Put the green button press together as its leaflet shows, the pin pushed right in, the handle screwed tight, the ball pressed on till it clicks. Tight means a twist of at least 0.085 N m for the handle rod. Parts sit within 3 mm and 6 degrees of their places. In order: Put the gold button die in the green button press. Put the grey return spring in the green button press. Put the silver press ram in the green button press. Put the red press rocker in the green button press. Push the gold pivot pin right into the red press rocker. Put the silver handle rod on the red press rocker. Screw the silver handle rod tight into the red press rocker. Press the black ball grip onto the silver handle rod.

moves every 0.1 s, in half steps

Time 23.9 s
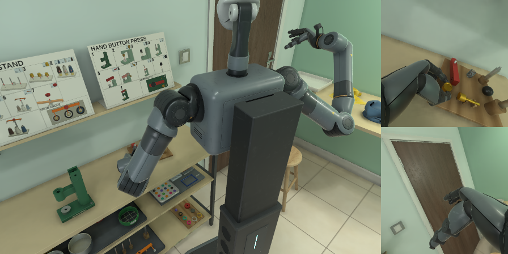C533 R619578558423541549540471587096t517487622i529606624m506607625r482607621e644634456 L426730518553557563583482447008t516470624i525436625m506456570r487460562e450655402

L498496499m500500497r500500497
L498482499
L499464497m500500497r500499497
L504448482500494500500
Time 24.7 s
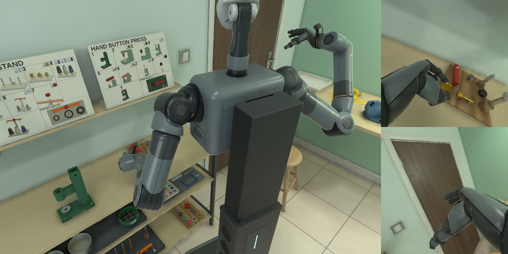C533 R619578558423541549540471587096t517487622i529606623m506607625r482607621e644634457 L428717504544558568589481459008t516470623i525436625m506455564r487458557e469657386

L514486397502470501500
L505490397500470500500
L498492398501470498500
L486494399503468499500
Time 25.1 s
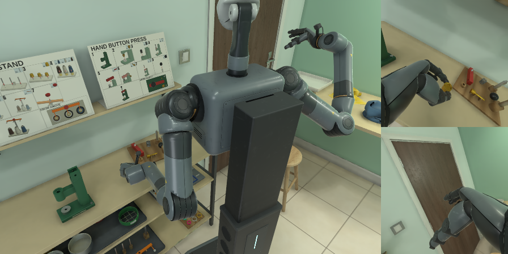C533 R619578558423541549540471587096t517487622i529606623m506607625r482607621e644634457 L428714481527559577596482480008t516470623i525436625m506455564r487458557e493652375

L475496401502468501500
L461498406500470500500
L452498412500470500500
L444502415500470500500
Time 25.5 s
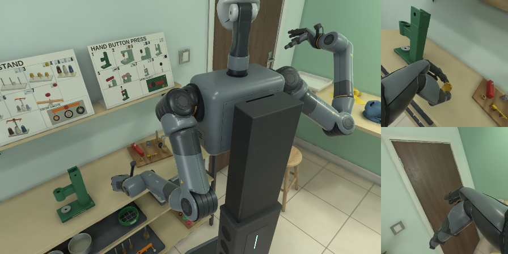C533 R619578558423541549540471587096t517487622i529606623m506607625r482607621e644634457 L420713460508558581598482503008t516470623i525436625m506455564r487458557e506647373

L441504416500472500500
L440502418500472500500t504488497i499511497r500499500
L440502418500470500500
L440502420500470500500
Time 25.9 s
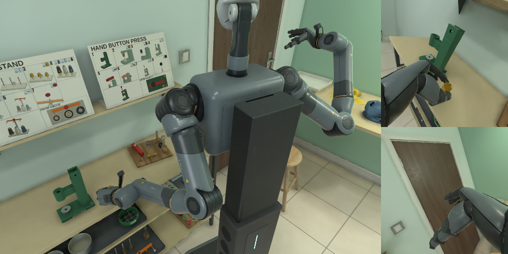C533 R619578558423541549540471587096t517487622i529606623m506607625r482607621e644634457 L406713442490558581595482524008t516470624i525436625m506455564r486457556e509648374

L434504426500470500500
L423506437500468500500e491536544
L415510455500466500500e478546558
L407514478498466499500e460552570
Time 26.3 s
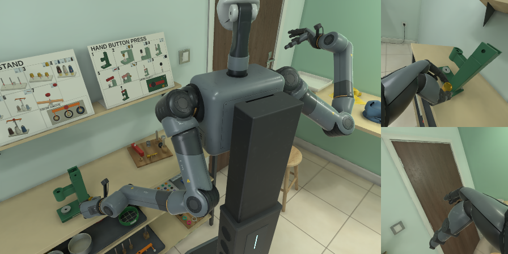C533 R619578558423541549540471587096t517487622i529606623m506607625r482607621e645634457 L390715428472558577587482546008t517470624i525436625m506455564r486457557e506654382

L401516497498468499500e447552579
L398518511499468502500e437552595
L403520520499470502500e432544601
L420530521500476500500e436532594
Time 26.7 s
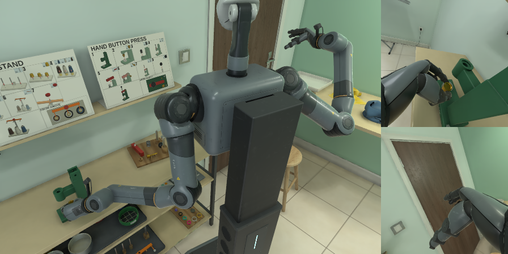C533 R619577558423541549540471587096t517487622i529606623m506607625r482607621e645634457 L368719428455558568575482564008t517470624i525436625m506455564r486457557e493664399

L437534518498482499500e443520582
L466524513497490501500e466510555
L488508508499496502500
hold
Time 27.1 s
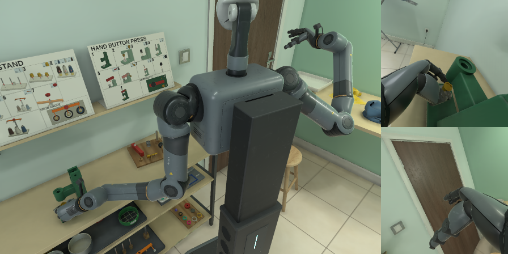C533 R619578558423541549540471587096t517487622i529606624m506607625r482607621e644634456 L359724430450558564569482570008t517470624i525436625m506455564r486457557e485667410

L500496500
L502498501
L502502501
L503504499
